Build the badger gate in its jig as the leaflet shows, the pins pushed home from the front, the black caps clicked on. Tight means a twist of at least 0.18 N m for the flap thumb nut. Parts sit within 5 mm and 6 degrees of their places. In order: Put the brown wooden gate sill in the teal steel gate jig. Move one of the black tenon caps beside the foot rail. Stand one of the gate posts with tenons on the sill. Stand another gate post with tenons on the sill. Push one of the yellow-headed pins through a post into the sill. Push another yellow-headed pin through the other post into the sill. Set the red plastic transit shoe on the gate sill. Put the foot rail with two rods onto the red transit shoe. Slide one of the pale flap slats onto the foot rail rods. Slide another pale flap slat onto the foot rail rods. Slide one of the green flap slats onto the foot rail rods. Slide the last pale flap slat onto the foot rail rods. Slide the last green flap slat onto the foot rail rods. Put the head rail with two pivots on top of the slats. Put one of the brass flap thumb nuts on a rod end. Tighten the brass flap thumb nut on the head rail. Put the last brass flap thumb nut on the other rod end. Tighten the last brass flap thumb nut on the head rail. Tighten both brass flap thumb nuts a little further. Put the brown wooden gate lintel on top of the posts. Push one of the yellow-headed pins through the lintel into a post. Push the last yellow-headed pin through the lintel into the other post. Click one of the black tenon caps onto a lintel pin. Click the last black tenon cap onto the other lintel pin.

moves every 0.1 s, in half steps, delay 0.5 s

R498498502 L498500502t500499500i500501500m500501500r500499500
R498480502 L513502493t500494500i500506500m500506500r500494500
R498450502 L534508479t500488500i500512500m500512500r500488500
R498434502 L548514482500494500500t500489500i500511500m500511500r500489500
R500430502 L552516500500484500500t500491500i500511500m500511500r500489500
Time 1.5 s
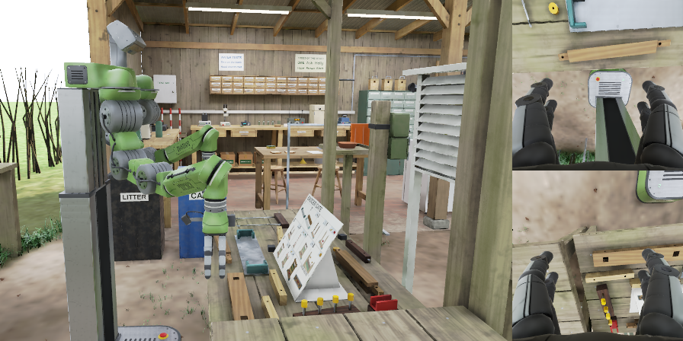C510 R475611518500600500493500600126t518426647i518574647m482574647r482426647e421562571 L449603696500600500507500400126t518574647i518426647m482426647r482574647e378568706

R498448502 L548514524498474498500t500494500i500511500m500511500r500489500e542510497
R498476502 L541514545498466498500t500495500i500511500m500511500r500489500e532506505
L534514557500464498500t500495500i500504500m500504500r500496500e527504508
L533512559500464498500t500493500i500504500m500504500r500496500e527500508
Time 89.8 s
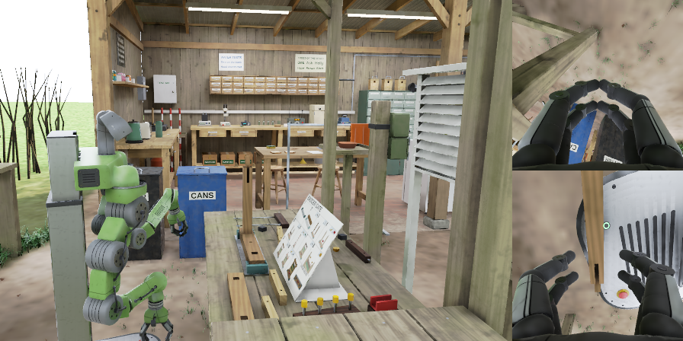C510 R402746631500600499401499486064t518460646i518540647m482540647r482460646e378671560 L398684788512591539409525468000t519508646i518495646m482493645r482506645e359661702

hold
R503516499
R504532500498500499500
R504546500496498498500 Lm500504499
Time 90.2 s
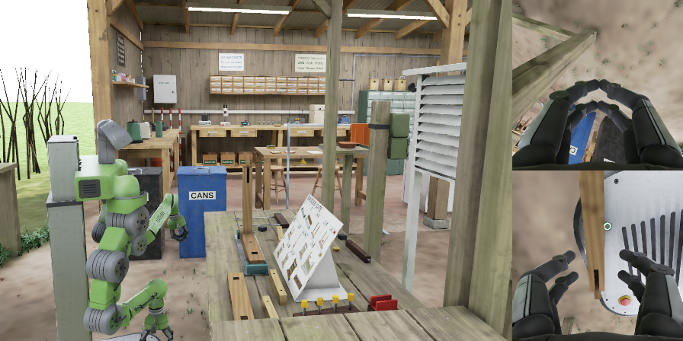C510 R402752631500600499401499486064t518460646i518540647m482540647r482460646e378679560 L398690788511591539409525468000t519508646i518495646m482493645r482506645e360668703

R504554500496498498500 Li500504499
R503558499
R501556498500500500500
R500542500 Li500504498
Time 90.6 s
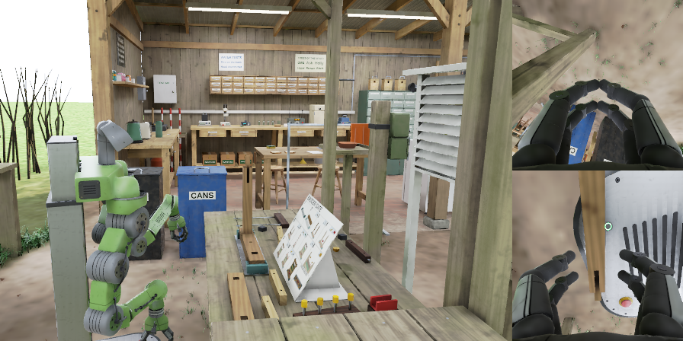C510 R402754631500600499401500486064t518460646i518540647m482540647r482460646e378679560 L398691788511591539409525468000t519508646i518495646m482493645r482506645e360669703

R500526500
hold
R498502499
hold
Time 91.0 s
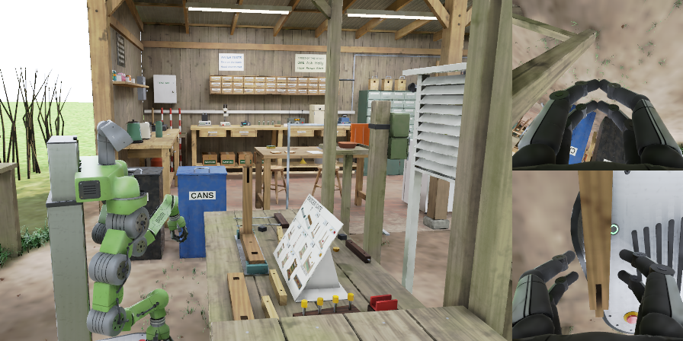C510 R403765631501600496401500485064t518460646i518540647m482540647r482460646e379682564 L398691788511591539409525468000t519508646i518495646m482493646r482506645e360669703

hold
Rt500503500i500497500m500497500r500503500
Rt500505500i500495500m500495500r500505500
Rt500505500i500495500m500495500
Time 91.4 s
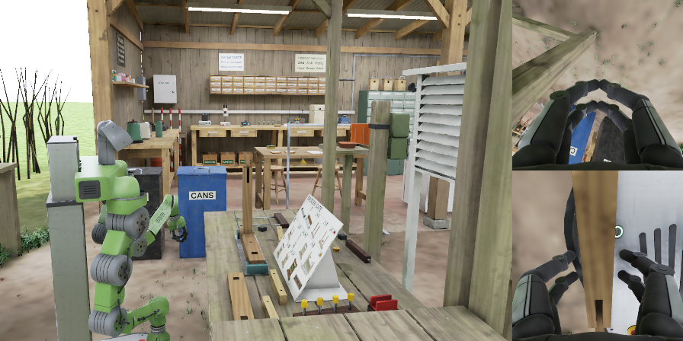C510 R403772631500600496401500485064t518460646i518540647m482540647r482460646e380683565 L398691788511591539409525468000t519508646i518496646m482494646r482506645e360669703

Rt500505500i500495500m500495500r500505500
Rt500505500i500495500m500495500r500505500
Rt500505500i500495500m500495500r500505500
Rt500505500i500495500m500495500r500504500
Rt500505500i500495500m500494500r500505500
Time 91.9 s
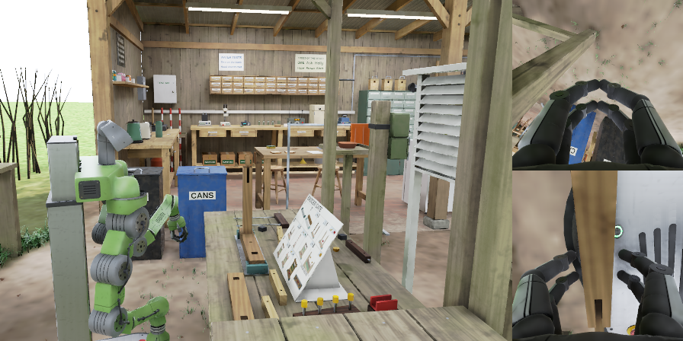C510 R403772631500600496401500485059t518463646i518538647m482538647r482463646e380683565 L398691788511591539409525468000t519508646i518496646m482494646r482506645e360669703

Rt500505500i500495500m500494500
Rt500505500i500495500m500494500r500504500
Rt500499500i500495500m500494500r500504500
Rt500499500i500499500m500499500r500504501
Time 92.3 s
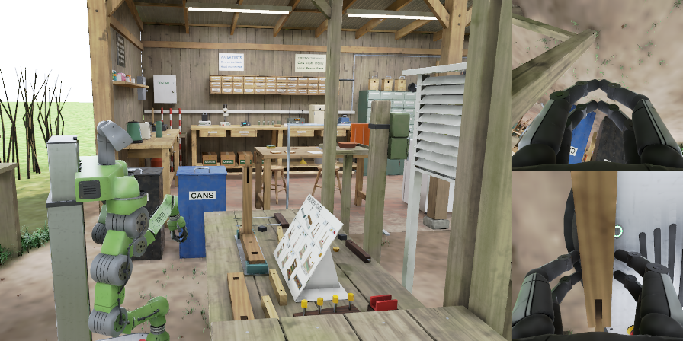C510 R403772631500600496401500485047t518469646i518532647m482532647r482468646e380683565 L398691788511591539409525468000t519508646i518496646m482494646r482506645e360669703

Rt500520493i500473490m500472489r500526491
Rt500538481i500451470m500450469r500549471
Rt500548468i500440449m500439448r500560450
R500492500t500547469m500440449
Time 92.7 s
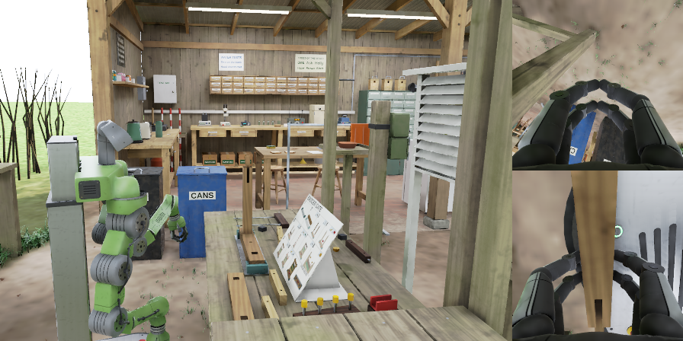C510 R403772631500600496401500485038t518473647i518526647m482526647r482473647e380683565 L398691788511591539409525468000t519508646i518496646m482494646r482506645e360669703

R500480500i500441451r500558453
R500464500t500545471
R499452497i500440450
R500438500
R500432500
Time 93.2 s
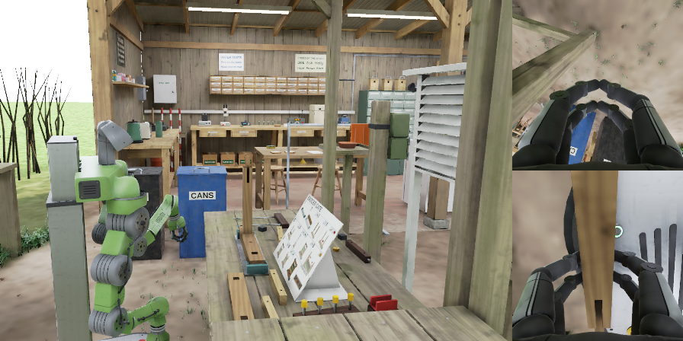C510 R403772631500600496401500485032t518476645i518525646m482525646r482476646e380683565 L398691788511591539409525468000t519508646i518496646m482494646r482506645e360669703

R500440500
R500454500
R500474500
Lm500503499
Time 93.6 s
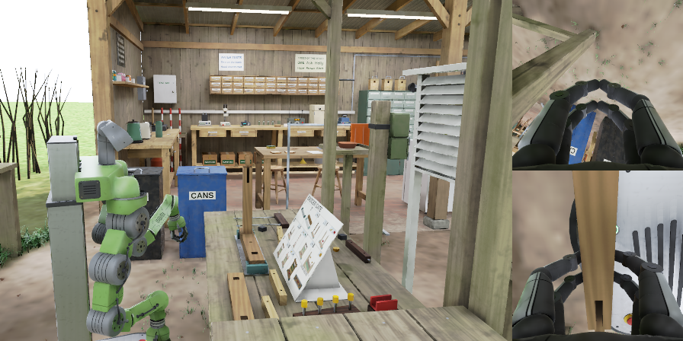C510 R403763631500600497401500485032t519476645i518525646m482525646r482476645e379681563 L398691788511591539409525468000t519508646i518496646m482494646r482506645e360669703

hold
hold
hold
L500498500i500503498m500503498
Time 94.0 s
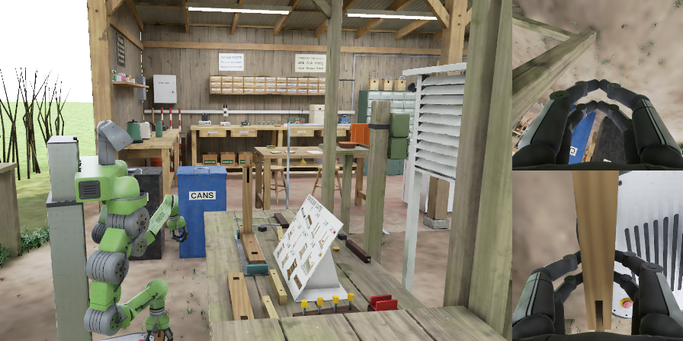C510 R403752631500600497401500485032t519476645i518525646m482525646r482476645e378679561 L398691788511591539409525468000t519508646i518496646m482494646r482506645e360669703

R500492500 L500492500
R500482500e501486503 L498482499t500499499e500484500
R500472500e501472503 L498472499e498472499
R500462500498500499500e501462503 L500462500e500462500
R498452499e502458501 L500454500t500498499e502458501
R498444499e500456500 L500446500e501452503
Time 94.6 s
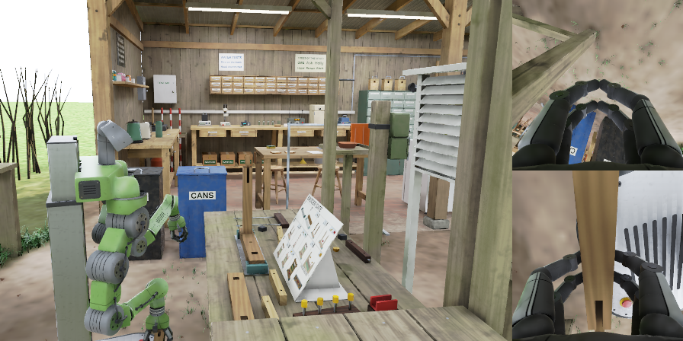C510 R403752631500600497401500485032t519476645i518525646m482525646r482476645e378679561 L398691788511591539409525468000t519508646i518495646m482493646r482506645e360669703

R500446500e500456500 L498448499t500499500i500498501m500498501r500502501e501454503
R500454500e499458502 L498454499e500456500
R500458500e499458502 L500458500i500499501e500458500
R500458500e499458502 L501458498t500498500m500500501r500500501e500458500
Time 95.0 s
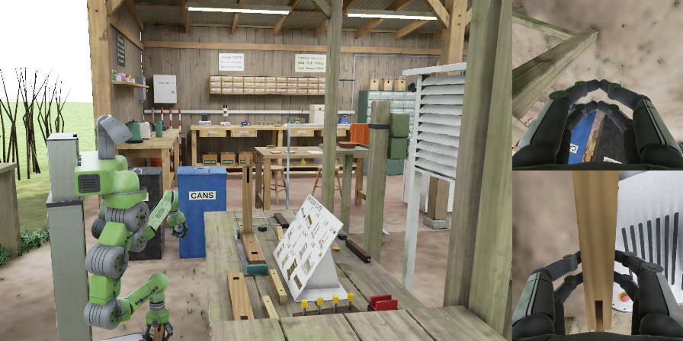C510 R403745631500600496401500485032t519476645i518525646m482525646r482476645e378674561 L398684788511591539409525468000t519509646i518495646m482493645r482506645e360663703

R498456499e500458500 L499458497i500501500m500501500r500499500e500458500
R498456499e500458500 L498456499t500497500m500502500r500498500e500458500
R500456500e499458502 L498456499t500489494i500519490m500517491r500483491e500456500
R500456500e499458502 L500458500t500472480i500541467m500539469r500461469e500458500
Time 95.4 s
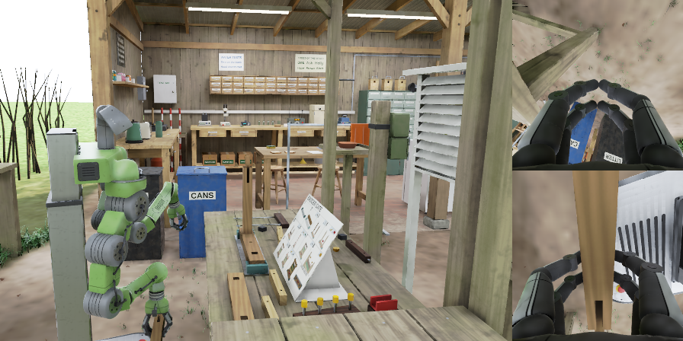C510 R403734631500600496401500485032t519476645i518525646m482525646r482476645e378664561 L398673789511591539409525468000t519508646i518494647m482492646r482508646e360653703

R498456499e500458500 L500458500t500475482i500538470m500536472r500464472e500458500
R498458499e500458500 L500458500t500482489i500529480m500527482r500474482e500458500
R500458500e499458502 L499458497t500490494i500520488m500517490r500483490e500458500
R500454500e499458502 L499456497t500496498i500511495m500508496r500492496e500458500
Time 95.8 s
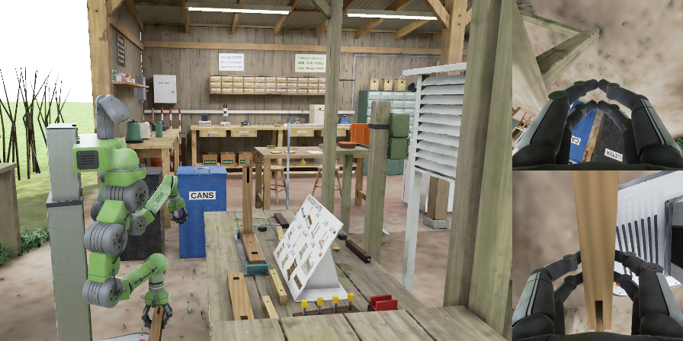C510 R403725631500600496401500485032t519476645i518525646m482525646r482476645e378655561 L398664788511591539409525468000t519507646i518493647m482493646r482507646e360644703

R500454500e500458500 L498456499t500502500i500501499m500499500r500501500e500458500
R498456499e500458500 L500458500t500502500m500499500r500501500e500458500
R498460499e500458500 L500462500i500501499e498460499
R500468500e499460502 L498468499e497462496
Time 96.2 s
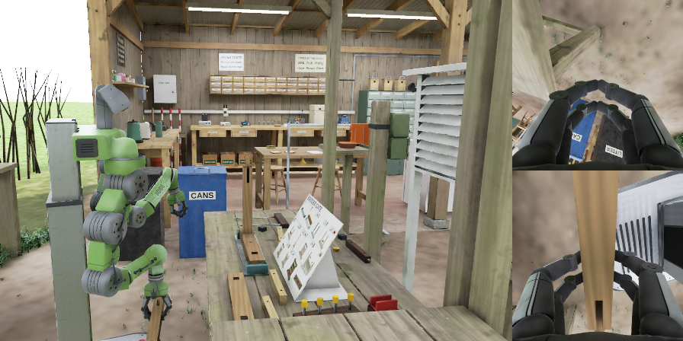C510 R403715631500600496401500485032t519476645i518525646m482525646r482476645e378646561 L398655789511591539409525468000t519505644i518496646m482495644r482505644e360634703

R500478500e499472502 L498478499t500486492i500520488m500520488r500481488e499474497
Lt499470478i500540465m500540466r500461466e500490500
Lt499465470i500545451m500545453r500455453
Lt500471477i500539462m500539464r500461464
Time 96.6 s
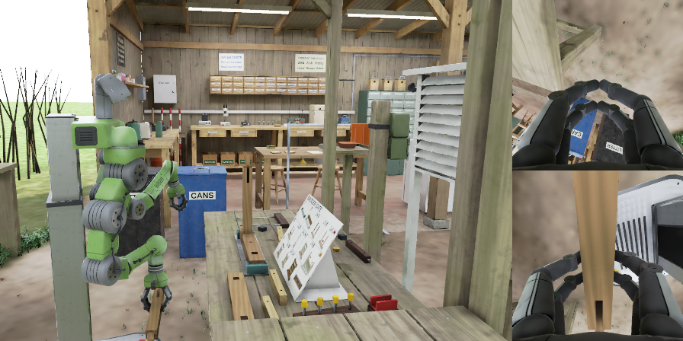C510 R403706631500600496401500485032t519476645i518525646m482525646r482476645e378636561 L398645788511591539409525468000t519509645i518495645m482493645r482507645e360625703

Lt500477483i500533472m500532474r500468474
Lt500484489i500526480m500525482r500476482
Lt500490493i500518488m500517489r500484489
Lt500496497i500509495m500508495r500492495
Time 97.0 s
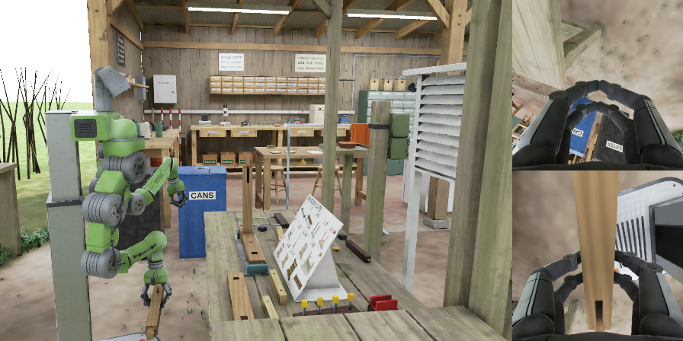C510 R403703631500600496401500485032t519476645i518525646m482525646r482476645e379630562 L398642788511591539409525468000t518506643i518497643m482495643r482504642e360620703

Lt500502501i500500501m500499501r500501501
Lt500504502i500496503m500495503r500505503 B498495500
B495483500
Lr500502501 B490469500
Lt500481490i500526483m500526484r500474484 B486457500
Lt500465475i500544457m500545459r500455460 B484450499
Lt500463467i500546445m500547447r500454448 B484451499
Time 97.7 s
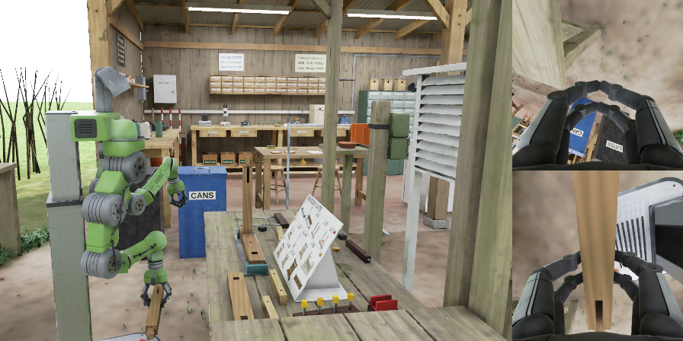C510 R403703631500600496401500485032t519476645i518525646m482525646r482476645e379630561 L398642789511591539409525468000t518509642i518497643m482494642r482506642e360620703

Lt500469474i500542456m500542458r500459460 B487459500
Ri500440449m500440450r500557455 Lt500475481i500537466m500536468r500465470 B491471500
Lt500481486i500531474m500530476r500472478 B496487500
Lt500487491i500524482m500523484r500479485
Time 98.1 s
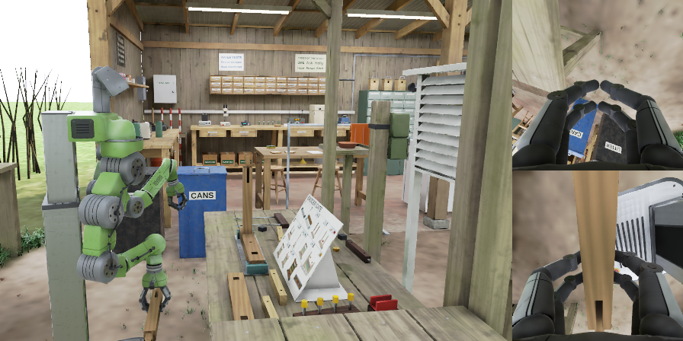C510 R404703619500600496401500485032t519476645i518525646m482525646r482476645e379630549 L399642777511591539409525468000t518508643i518497644m482494643r482505642e361620690

Lt500492495i500517490m500516491r500486492
Lt500497499i500508497m500507497r500494498
Lt500503502i500499502m500498502r500502503
Lt500504503i500496503m500495503r500505504
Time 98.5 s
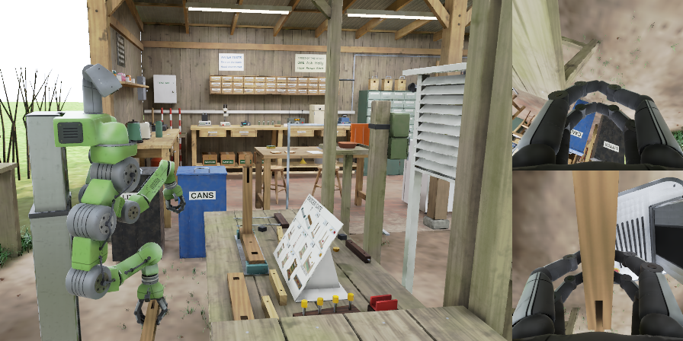C510 R406703599500600497401500485032t519476645i518525646m482525646r482476645e381630530 L401641756511591540409525469000t519505640i518497643m482495641r482504640e363620671

hold
Lt500487494i500518489m500518490r500483490
Lt500469480i500540466m500540468r500460467
Lt500464470i500545450m500546452r500454452
